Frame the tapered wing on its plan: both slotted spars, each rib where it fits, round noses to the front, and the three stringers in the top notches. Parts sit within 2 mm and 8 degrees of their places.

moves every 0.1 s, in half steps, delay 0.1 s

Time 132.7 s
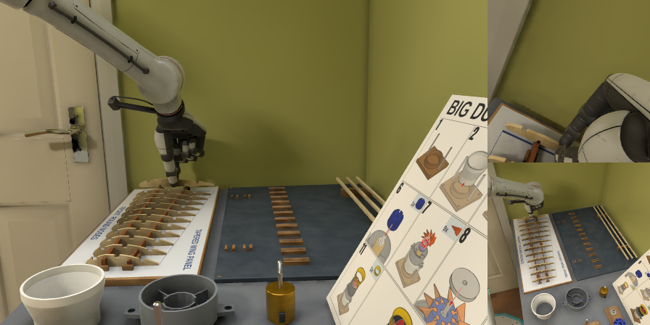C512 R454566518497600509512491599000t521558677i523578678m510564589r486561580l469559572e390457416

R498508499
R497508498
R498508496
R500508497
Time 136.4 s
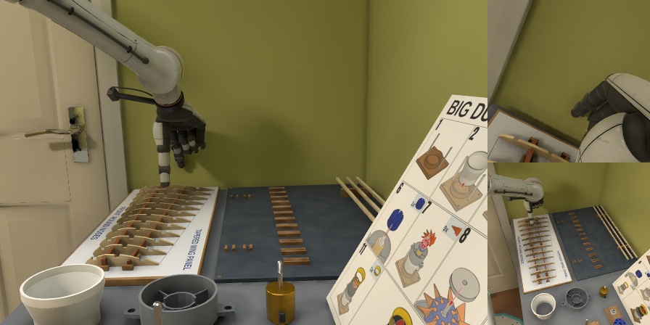C512 R454560518497600509512491599096t521486676i522645677m509562605r486557594l470555585e388455415

hold
Rt500499500
hold
hold
hold
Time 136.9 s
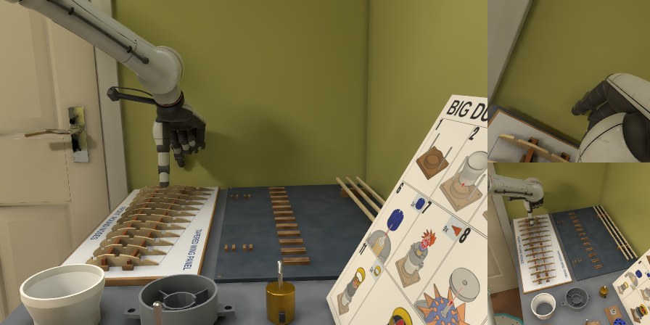C512 R454560518497600509512491599099t521484675i522646677m509562605r486557594l470555585e388455415

R514498488t500506502i500494501
R534498478t500512502i500488501
R556498469496502499500t500513501i500489500
R566500462490506497500t500511500i500493499
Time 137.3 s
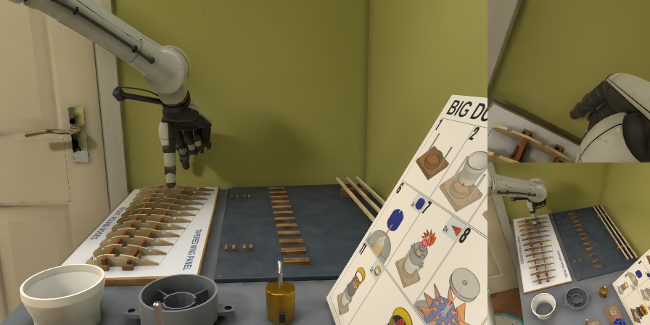C512 R461560514497600508512493599081t522495677i522633679m509562605r486557594l470555585e391457415

R566500462488516496500t499509499i499493499
R558500466488528496500t499511500i499488500
R551498469492534497500t500511500i500489500
R550496470497536498500t500511500i500488500
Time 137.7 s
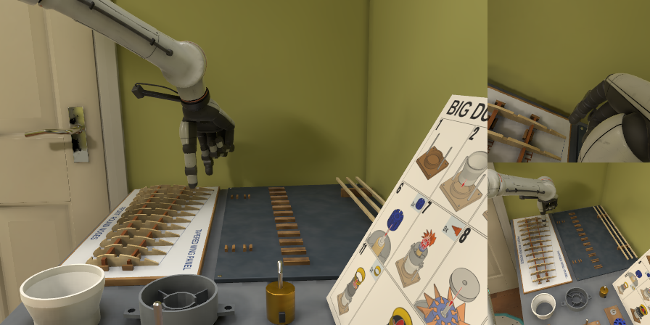C512 R475561506499600500530500595062t521508677i521622678m509562605r486557594l470555585e394458415

R547498471500536497500t500510500i500488495
R545498471500536497500t500509499i500488489
R543498473500536497500t501509494i502488481
R542496474500536497500t500510486i502490484
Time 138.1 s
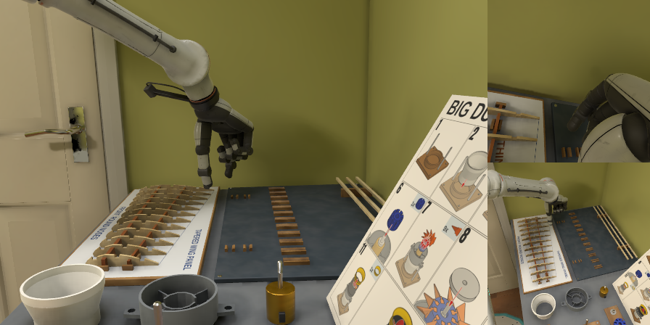C512 R485561500499600500555500583041t521521675i522605666m509562605r486557594l470555585e395458413

R542498474500538497500t501509483i502490490
R541498473500536497500t500503491i502490497
R539498475500536497500t501505491i501490500
R538498476500536497500t501510494i501488500
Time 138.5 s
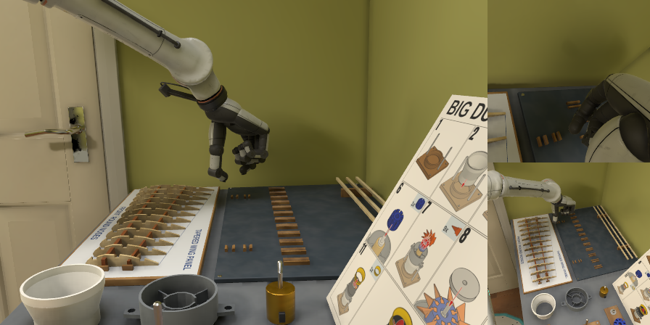C512 R495561495499600501576500565026t522530660i525592657m509562605r486557594l470555585e396458413

R539498475500538497500t502511495i500495500
R539498475497538498500t502509498i501495499
R541498476497536498500t501507500i500498500
R541498476500536497500t500509500
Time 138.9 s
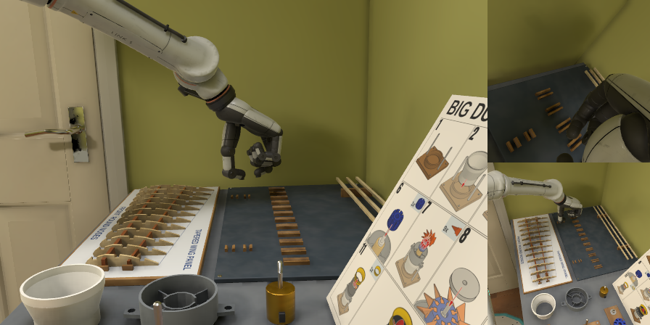C512 R504562490499600501591501541010t524542655i525585657m509562605r486557594l470555585e398460415

R541498473500538497500t500499499i500498499
R539500475498536496500t501505497i502491496m500500497r500500497l500500498
R537500478494534491500t500502500i500499500m500500501r499500500l501500500
R533498480492530484500t500504501r500500501l500500501
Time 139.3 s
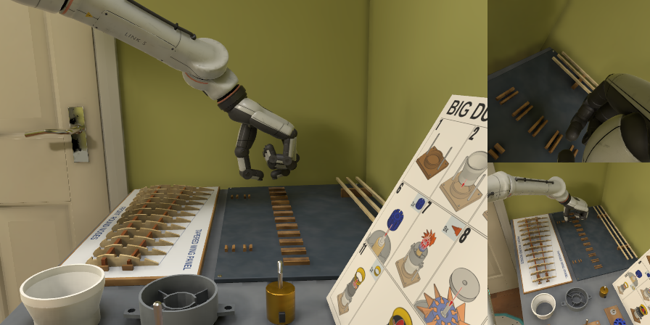C512 R514562484501600500599499514002t525547653i526579655m509562603r486557592l470555584e401463418

R532498481489528479500t500501501i500501501m500500502r500500501l500500501
R536498479487528478500t500502500i500502500
R549500475485520474500t500501500
R563500467483510472500
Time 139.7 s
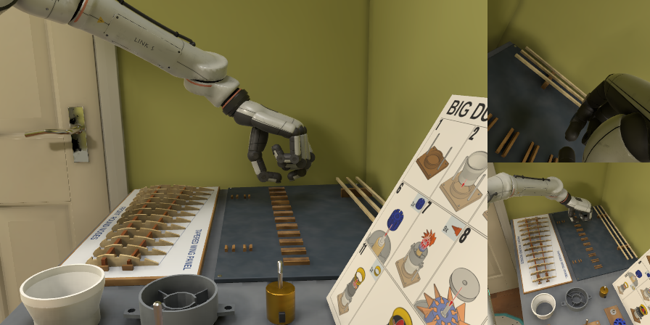C512 R524562479516598490598483496002t525549654i526583656m509562605r486557594l470555585e404467422

R574502458487504478500
R585500451491502486500
R590502448
R587502451
